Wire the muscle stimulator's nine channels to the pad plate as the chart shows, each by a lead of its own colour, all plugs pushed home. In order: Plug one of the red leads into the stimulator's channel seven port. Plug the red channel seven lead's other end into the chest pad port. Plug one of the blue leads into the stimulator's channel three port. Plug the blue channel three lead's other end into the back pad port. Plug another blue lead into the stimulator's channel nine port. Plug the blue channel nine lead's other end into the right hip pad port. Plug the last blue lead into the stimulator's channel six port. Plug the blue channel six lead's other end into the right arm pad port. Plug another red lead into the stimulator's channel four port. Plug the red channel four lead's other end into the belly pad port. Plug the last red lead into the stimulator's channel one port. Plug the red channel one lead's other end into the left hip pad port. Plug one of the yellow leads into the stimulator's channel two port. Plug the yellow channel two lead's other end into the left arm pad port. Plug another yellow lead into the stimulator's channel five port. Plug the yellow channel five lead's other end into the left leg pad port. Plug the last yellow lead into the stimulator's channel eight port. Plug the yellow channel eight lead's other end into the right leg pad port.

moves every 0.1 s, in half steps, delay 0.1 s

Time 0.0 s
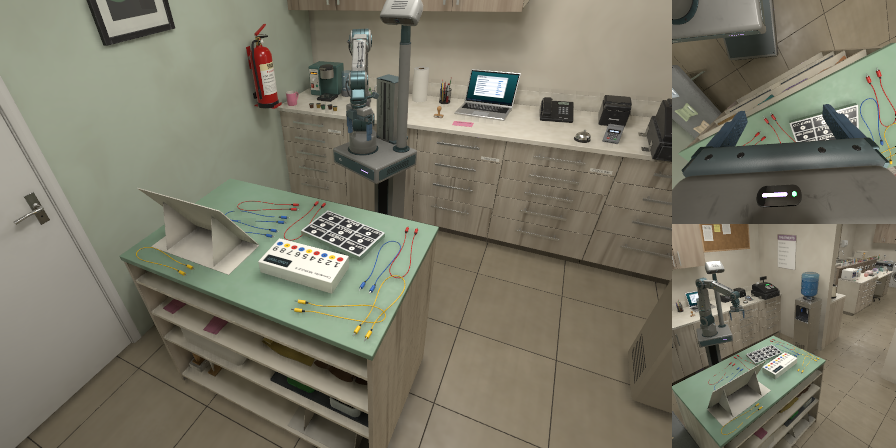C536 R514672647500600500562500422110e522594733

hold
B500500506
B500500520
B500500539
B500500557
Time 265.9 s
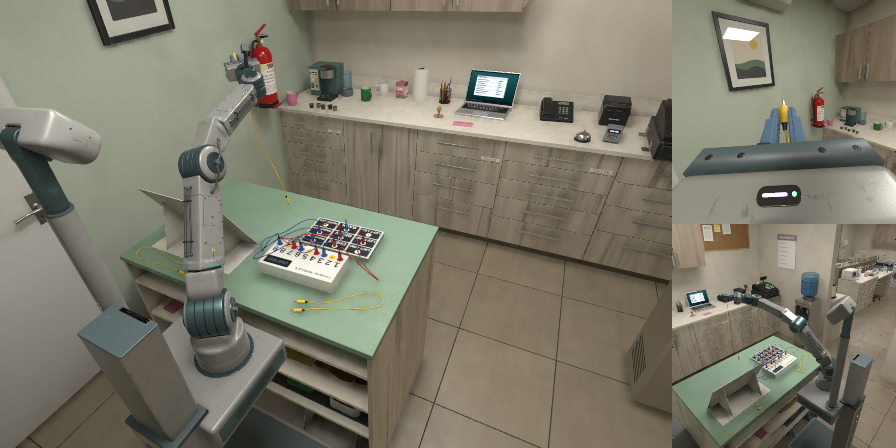C536 R407578614460482590591500541011e405614481

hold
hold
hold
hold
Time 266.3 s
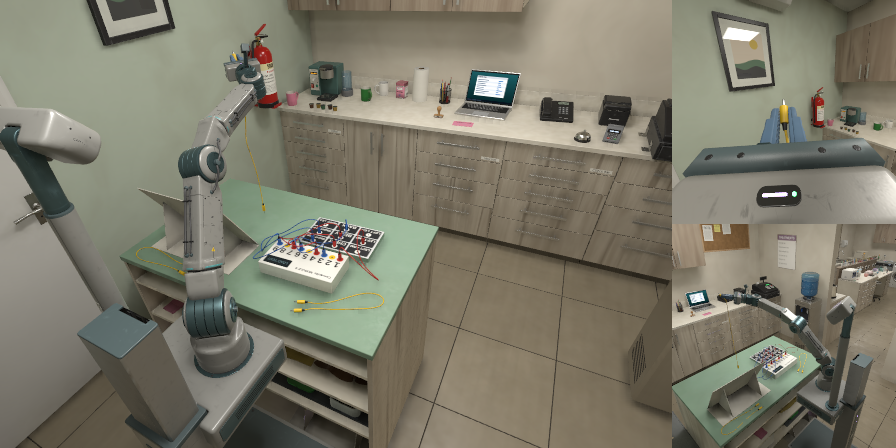C536 R407578614460482590591500541011e405614481

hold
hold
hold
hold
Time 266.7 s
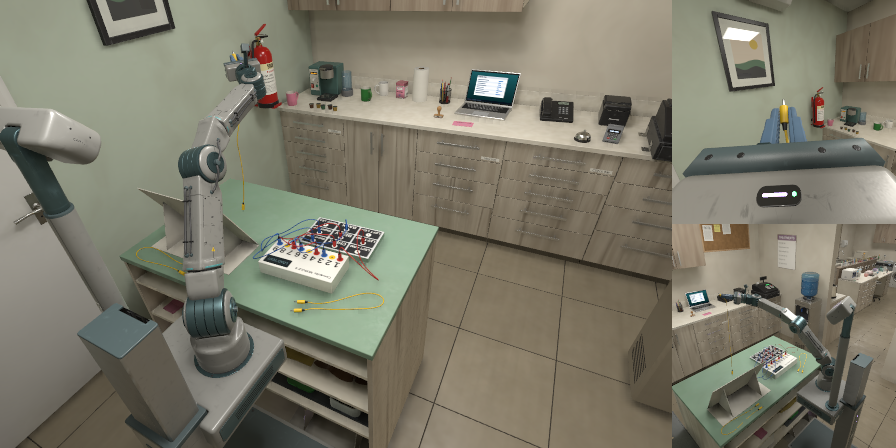C536 R407578614460482590591500541011e405614481

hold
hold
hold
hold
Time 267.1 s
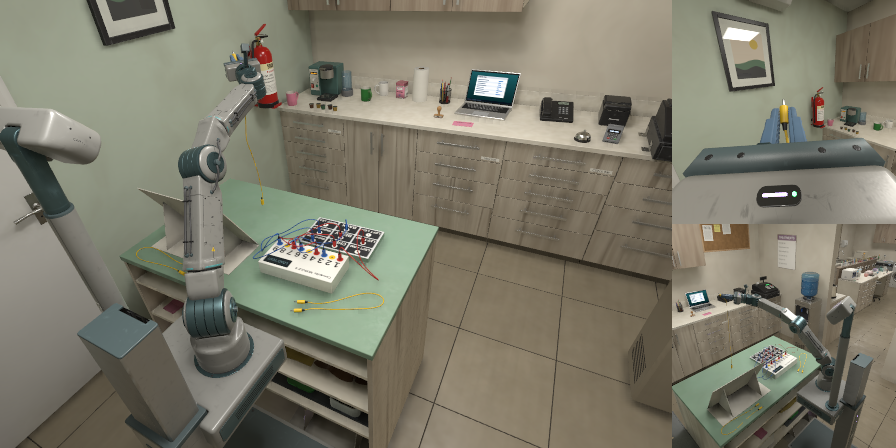C536 R407578614460482590591500541011e405614481

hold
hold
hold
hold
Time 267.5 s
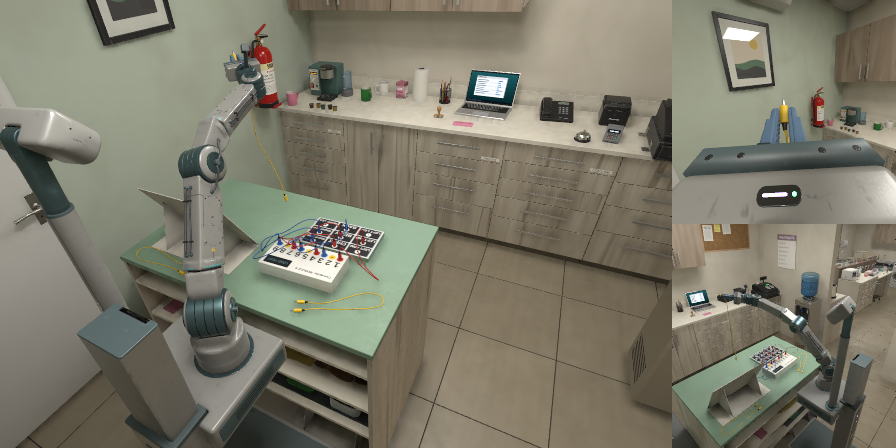C536 R407578614460482590591500541011e405614481

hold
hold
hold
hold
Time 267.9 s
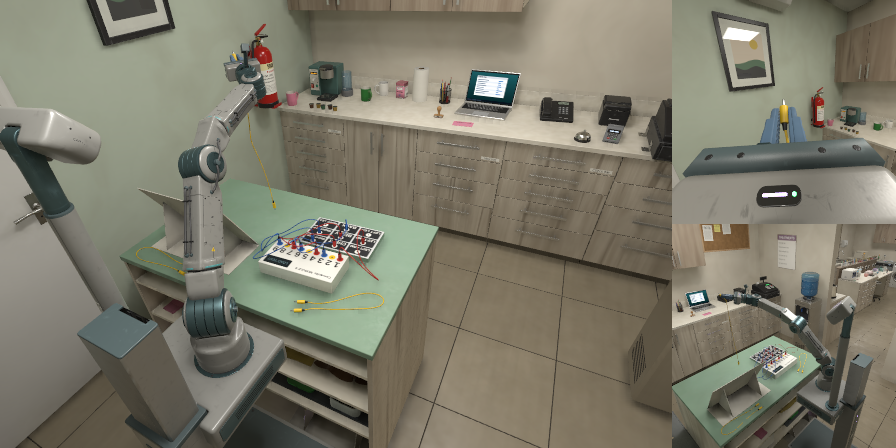C536 R407578614460482590591500541011e405614481

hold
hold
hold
R500532500
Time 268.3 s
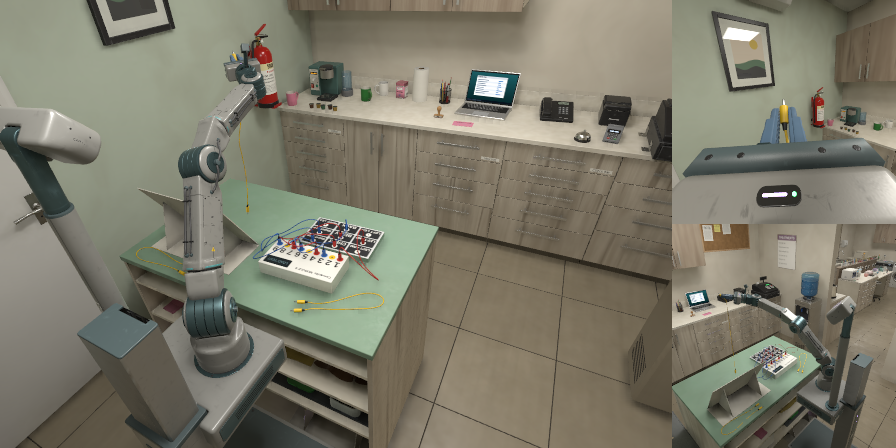C536 R407578614460482590591500541011e405614481

R502566499498500499500
R510602488495498496500
R522614473488494492500
R546614448477490485500e509478467
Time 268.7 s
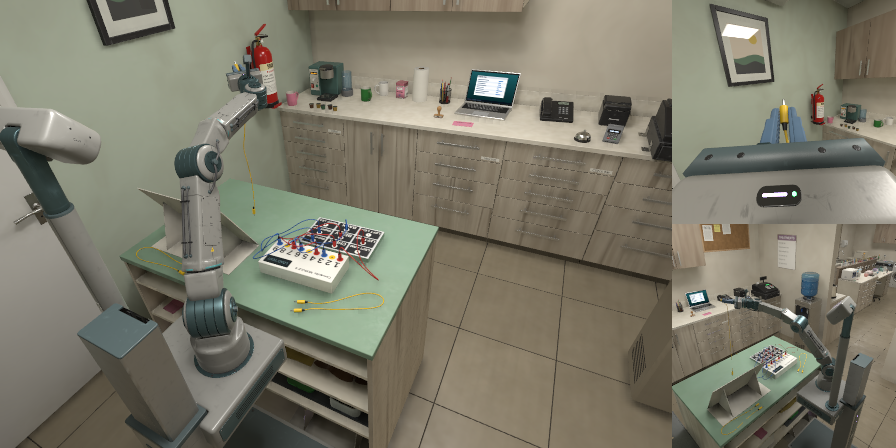C536 R408593613459485590591500541011e405611476

R564606429468484481500e517480469
R573602417463480477500
R576602415463478477500
R573598419468478472500
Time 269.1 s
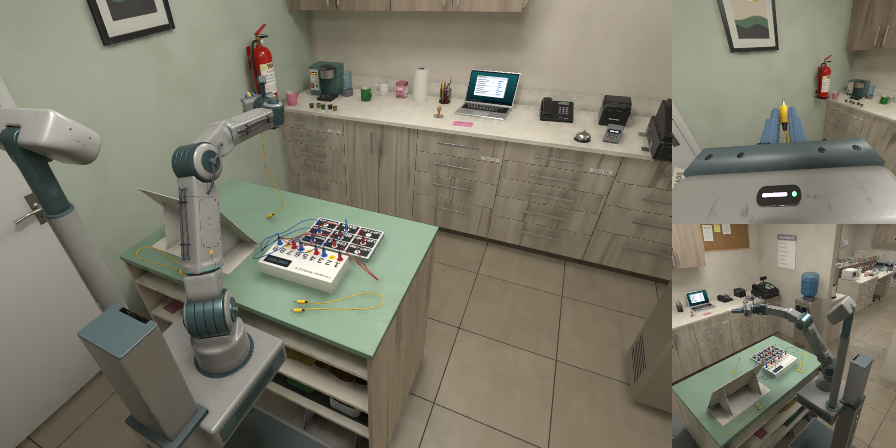C536 R420614598449509586586498551011e409607470

R568596421478480469500
R559584429491486458500
R552572440504490447500
R547566445512492441500e491484473
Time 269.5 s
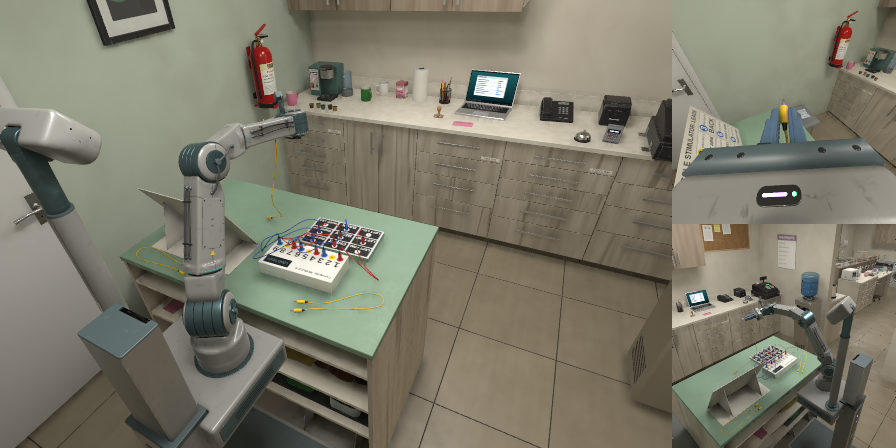C536 R433632583445531578578485561011e412605466

R544568446512490441500
R547570445510488443500
R549568445510488443500
R549568443508486442500
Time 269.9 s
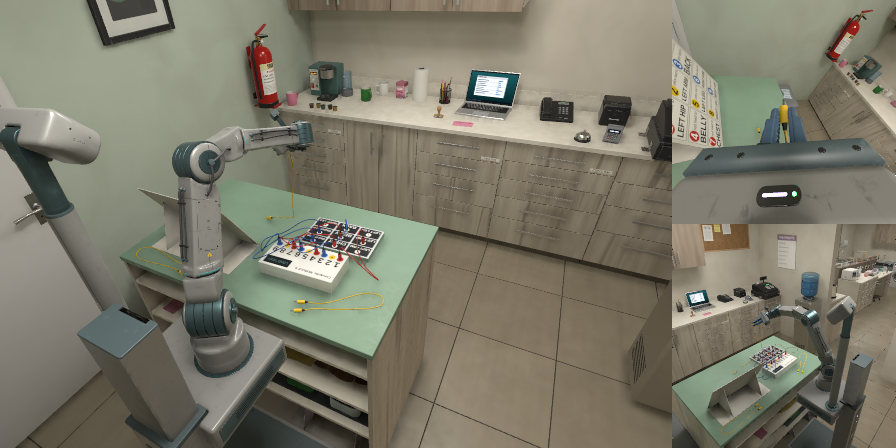C536 R442645572455545577560452563011e411602460

R547568445508486442500
R547568445506484441500
R549568443506482443500
R550568441504480443500
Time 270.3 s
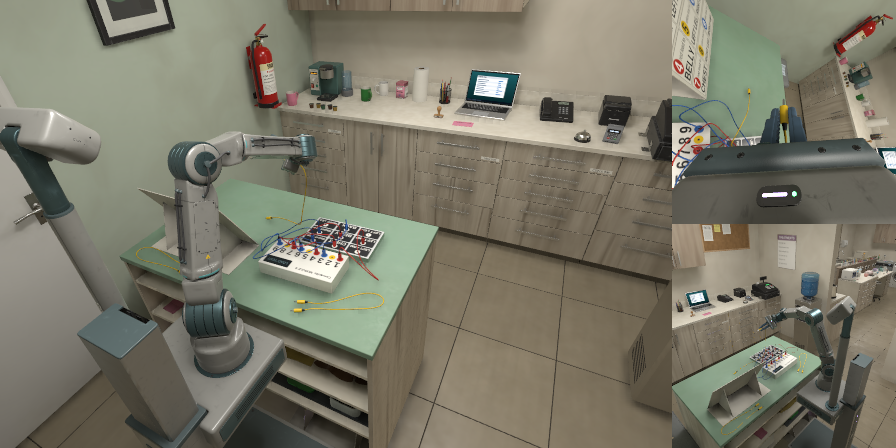C536 R451659561468557576529430565011e411600455

R552568442502480442500
R550568441501480444500
R550566441499478444500
R552566442497478445500e501498490
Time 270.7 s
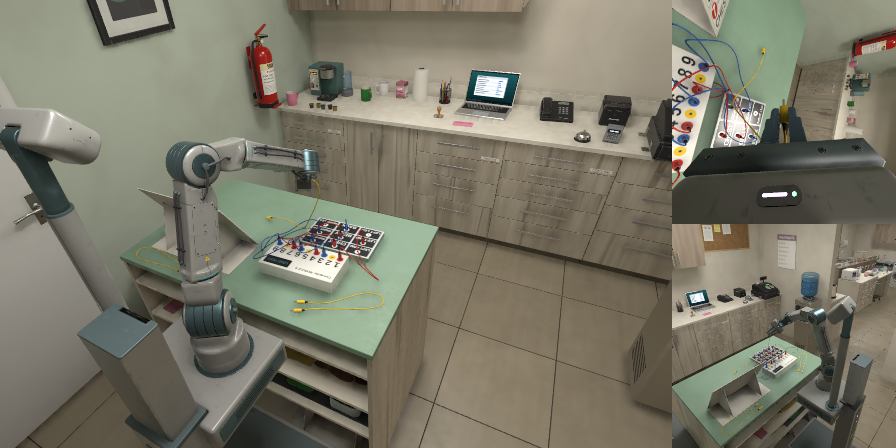C536 R461673549481566573491425566011e413598450

R552564442495478445500e500498494
R552566442494476446500
R552564442492474446500
R548564447492474446500
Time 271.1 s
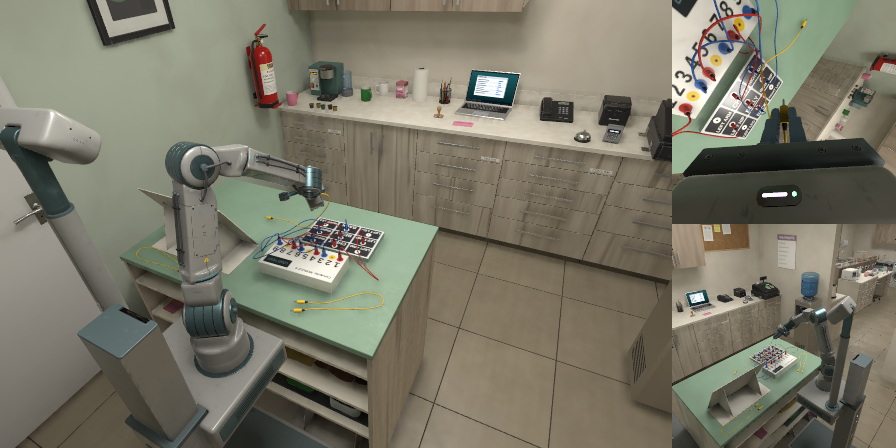C536 R471686537496573568454438563011e413598450

R542564454490474445500
R537574458488474447500
R534586462485474448500
R527594470485474448500e506520552
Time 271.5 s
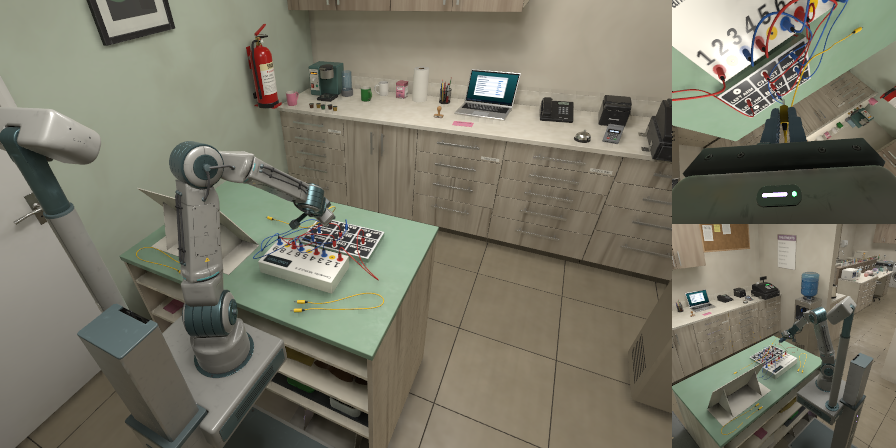C536 R479700527511577563425465556011e415599453

R518592480485474450500e500528566
R510580488486480461500
R508564494489486472500
R505556497494492484500
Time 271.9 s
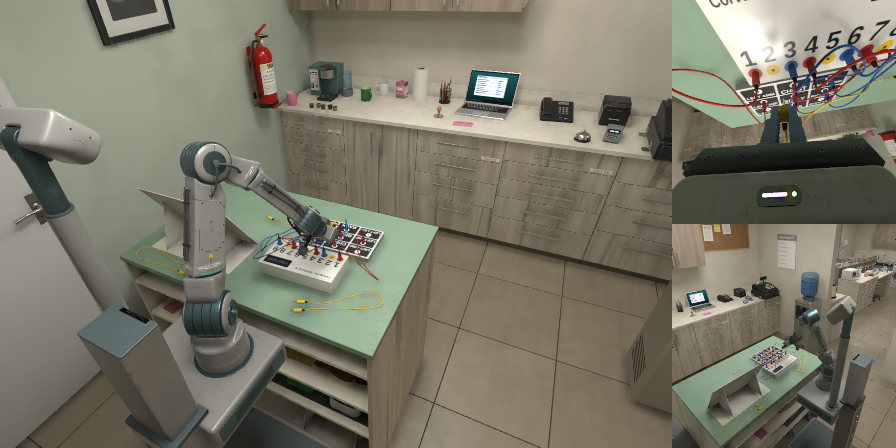C536 R482717523525578558411495545011e415605466

R502552499
R501534498
R502512499
hold
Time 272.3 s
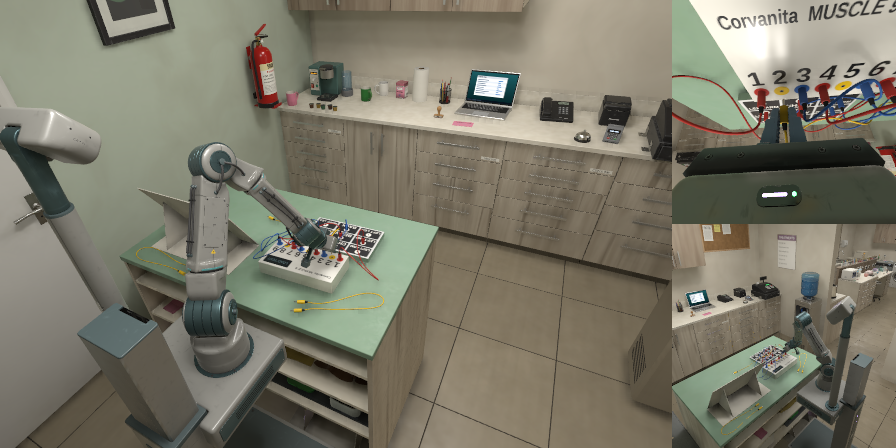C536 R483726523527578557410500543011e415610474

hold
R499500502
hold
hold
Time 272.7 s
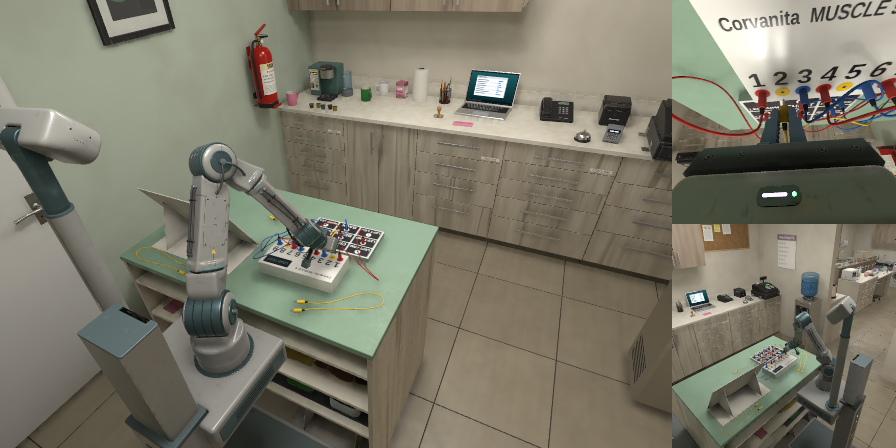C536 R483725523527577557410500543011e415610474

R498510499501500498500
R499518498501500496500
R499518498
R501514498
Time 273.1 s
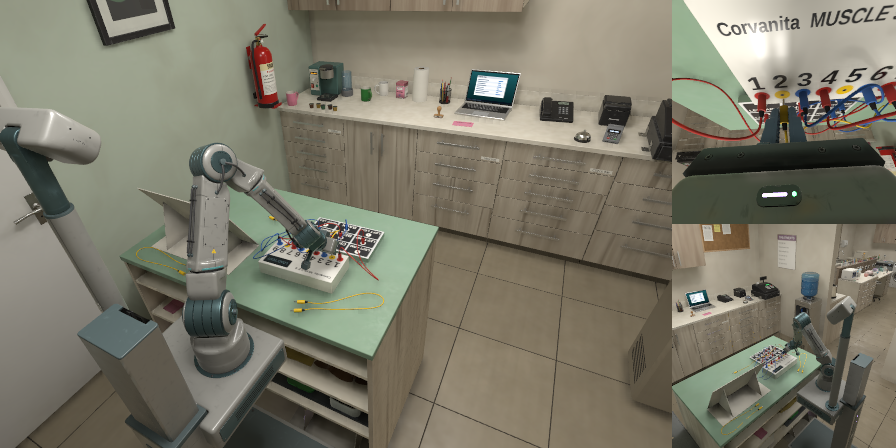C536 R482728523528577557410501543011e414612477

R501512498
R501516498
R499522502
R499526502
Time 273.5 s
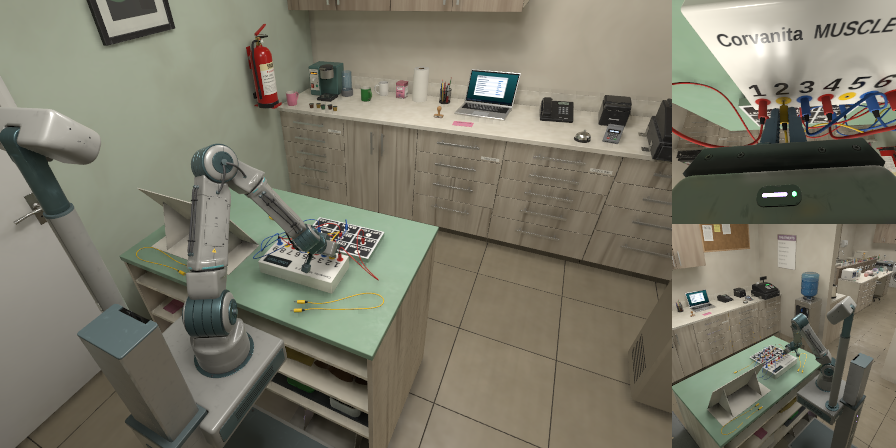C536 R483730522529576558410502543011e414614480

R500524500
R499526502
R499514502
R498508499
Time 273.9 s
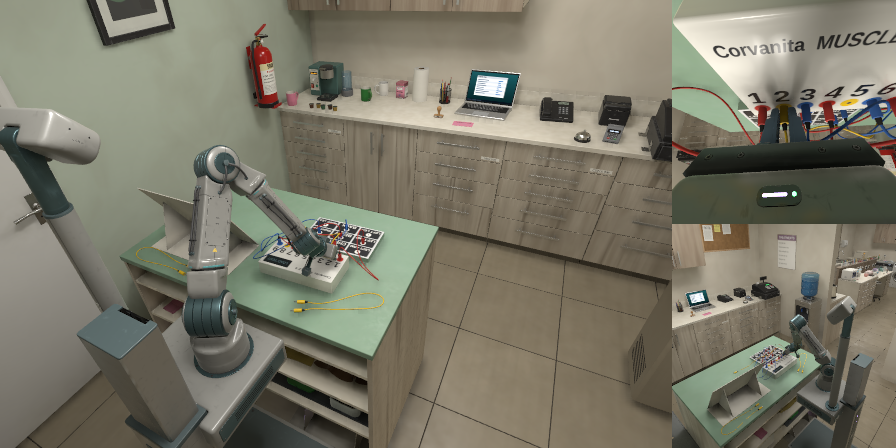C536 R483732522529575559410501543011e414616483

R498502499
R498498499
R498496499
hold
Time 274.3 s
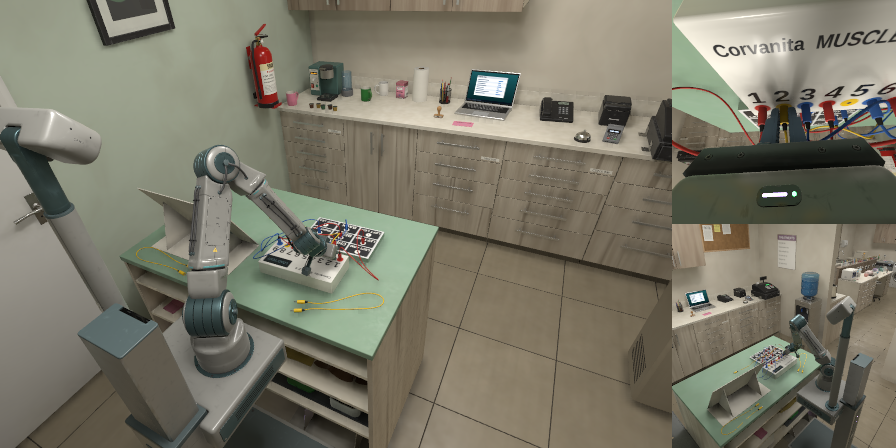C536 R483732522529577557410502543011e414615481

hold
R498496499500500500510
hold
hold
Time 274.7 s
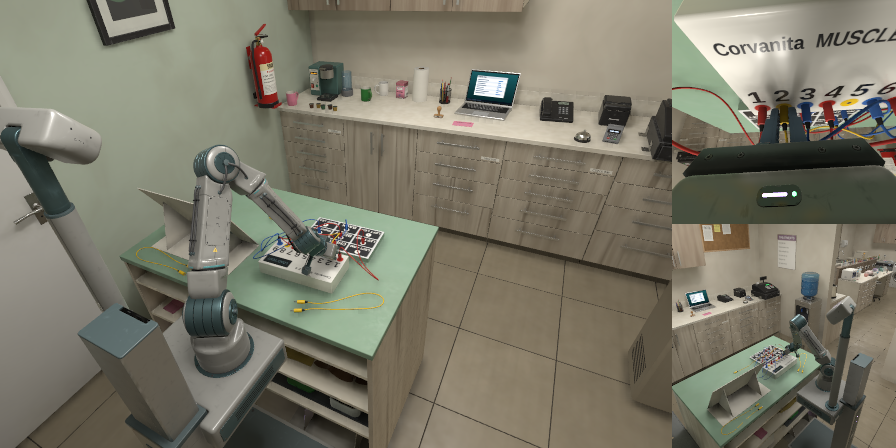C536 R482731523529577557410502543021e414615481

hold
R498486493
R493458479
R488430468503504503500
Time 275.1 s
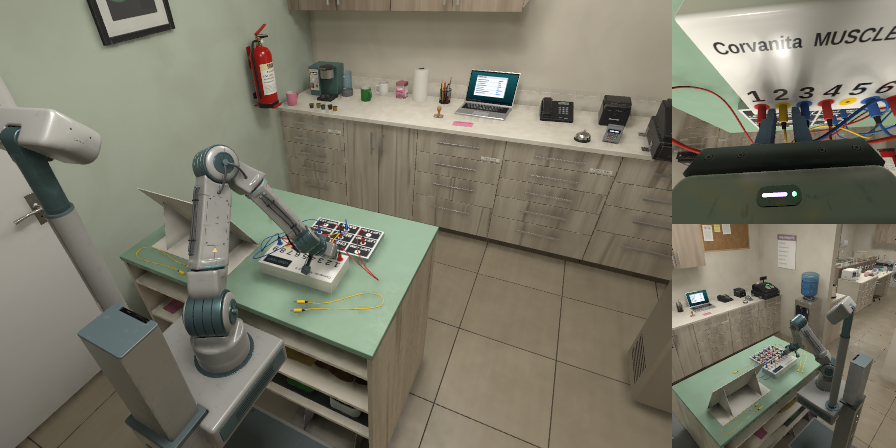C536 R482730522529577557410502543021e413612477

R487416463509514511500
R489414466516524517500
R489418472525534524500
R483426485529536529500
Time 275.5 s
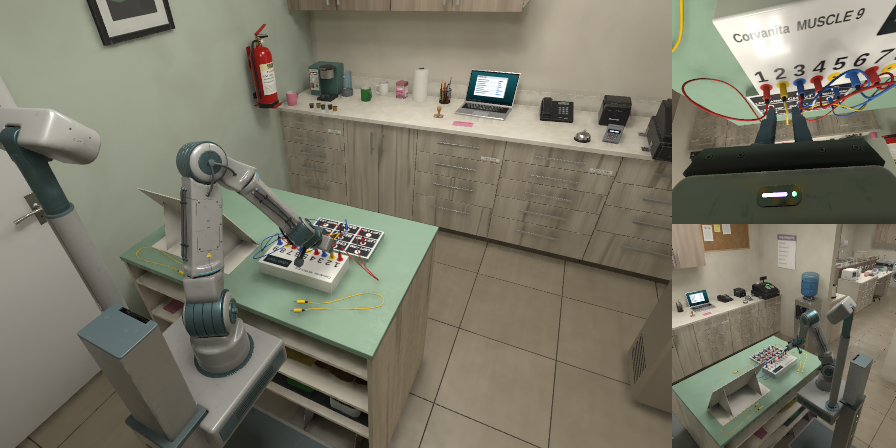C536 R479713515530574560416491553021e413599453

R472436505530532533500
R456452531527526539500
R442472552522520546500
R432488570519514551500
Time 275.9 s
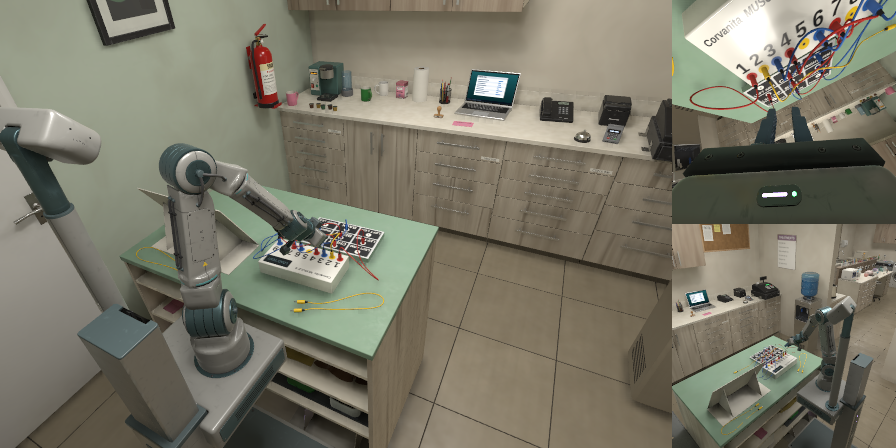C536 R473702517526568568434461565021e413595439

R428496586516510554500
R425500595512510555500
R428500602507510556500
R431498605505510555500
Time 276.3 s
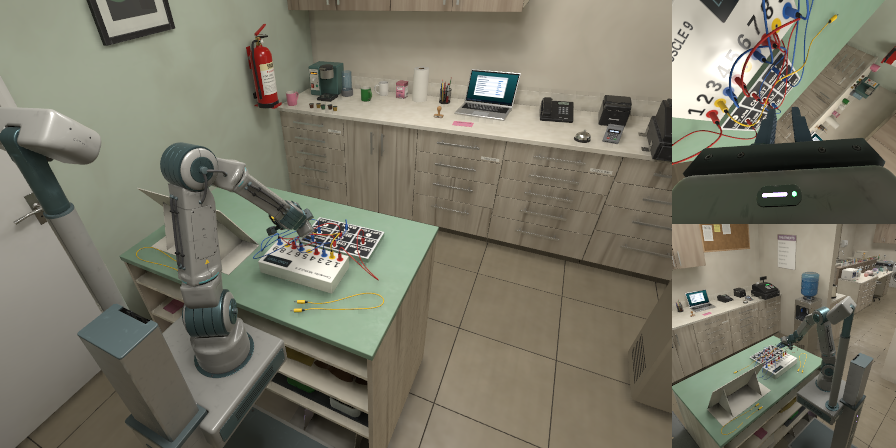C536 R459701535508567574459435564021e412598449

R434496608503510557500
R437498607499510556500
R439500606494512557500
R443506598491514556500
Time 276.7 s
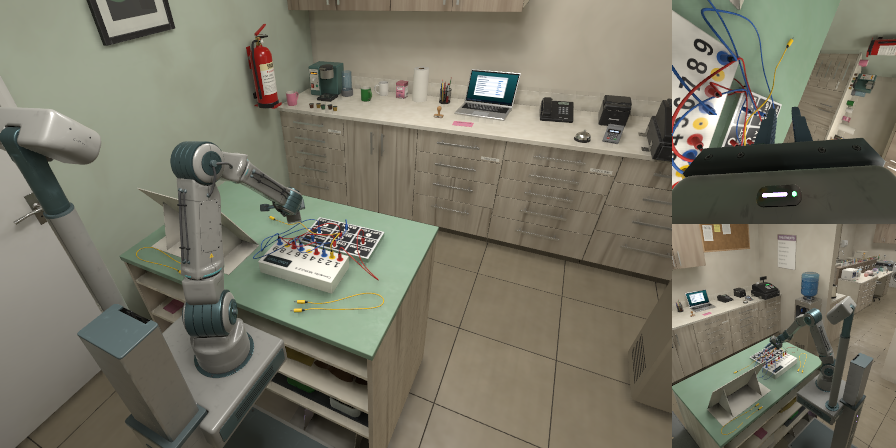C536 R446700557487565575492424565021e412604464

R450514590489514553500
R452528588486514550500
R449546592480512548500
R447562591476512549500e503576594
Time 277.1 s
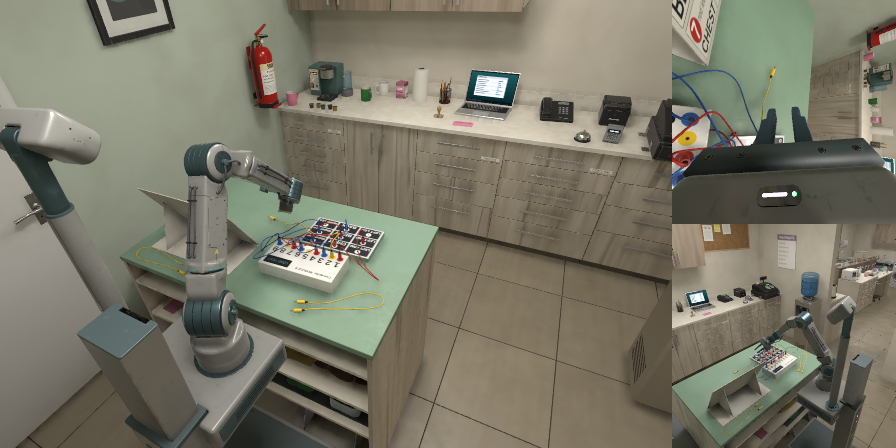C536 R436704575471564571525433570021e414614479

R454570581472514548500
R462572570471516546500
R467576566469518543500
R468584564467518543500
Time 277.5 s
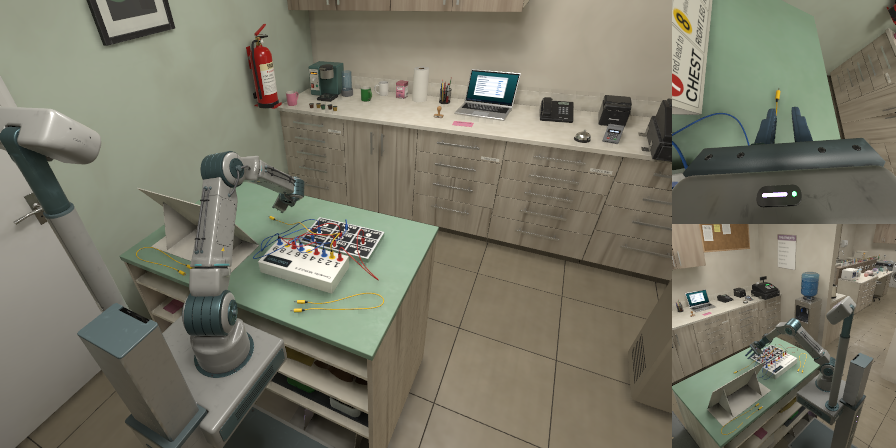C536 R427718591456565562550460577021e416630496

R468592564466516540500
R472588555467514534500
R480572542474512526500
R487546525483510516500
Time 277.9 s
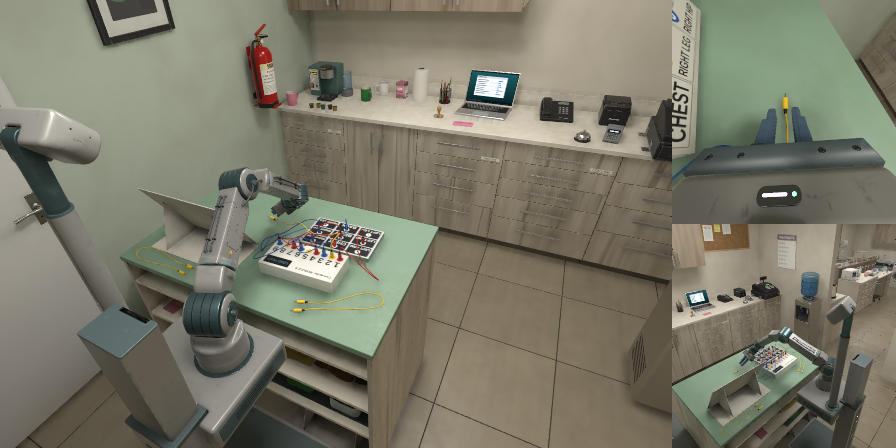C536 R421736603445565552564493576021e420651508

R495520511
R499504502499502502500
hold
hold
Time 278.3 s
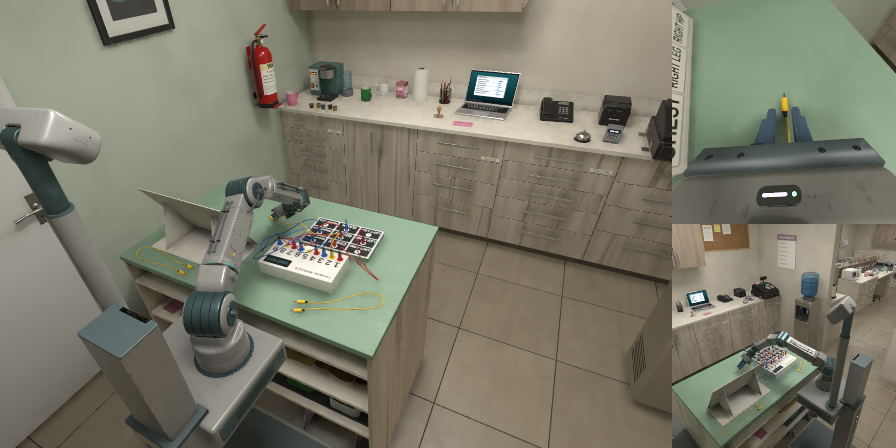C536 R420740606443564551567500575021e420654509

hold
hold
R488510513e488516507
R475520524
R468528526
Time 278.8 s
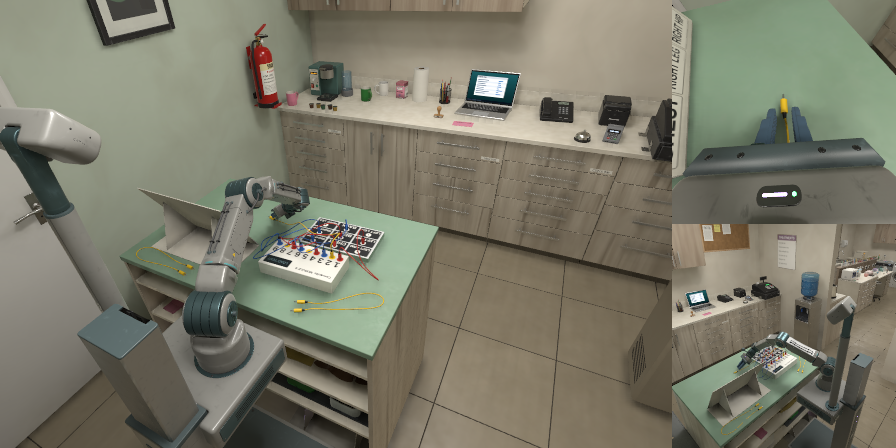C536 R418742608443564551567500575021e418657511

R475526522
R487526511
R494526507
R499518502
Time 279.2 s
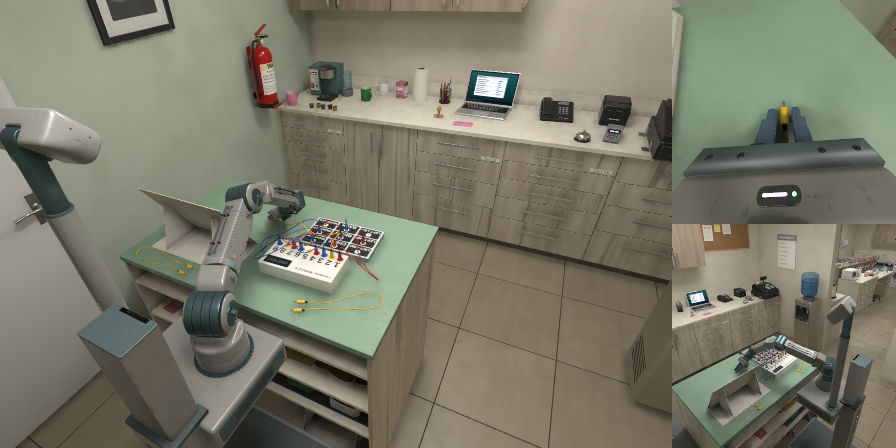C536 R414747611443564551567500575021e418663512

hold
hold
R501502498500500500478
hold
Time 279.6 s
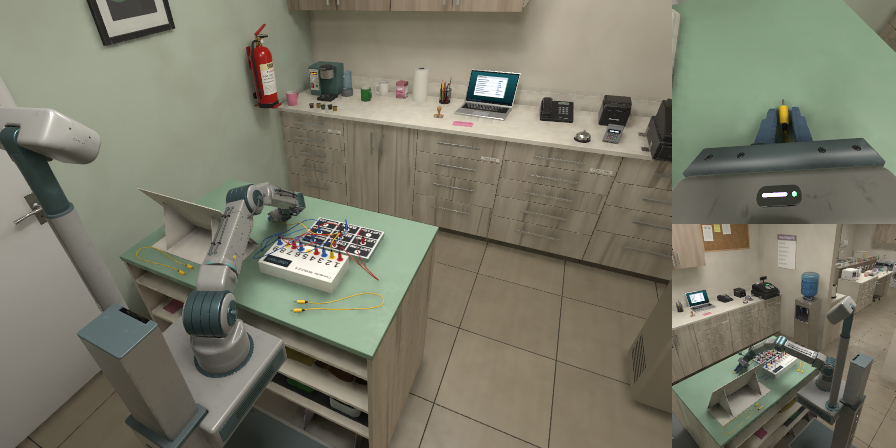C536 R414748611443564551567500575011e418663513

hold
R502502501
hold
hold
R512466493
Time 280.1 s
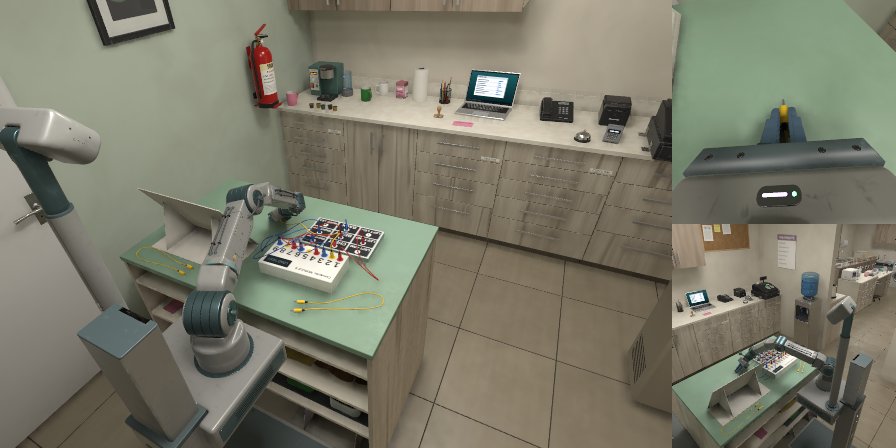C536 R414748611443564551566500575011e418663513

R523432484501500498500
R534408474509492490500
R538418467517482482500e499432473
R543426464524472474500
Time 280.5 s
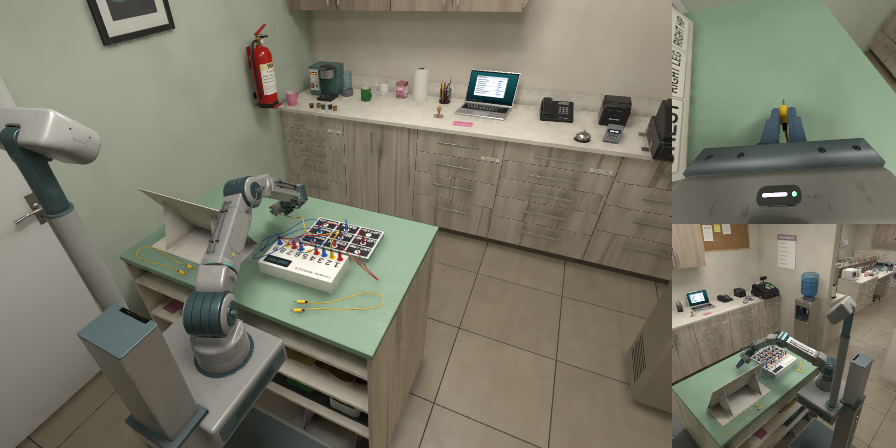C536 R420733606444565552562491578011e419650508

R549428460528468468500
R556426456531464465500
R559426454531464465500
R564430451529464464500
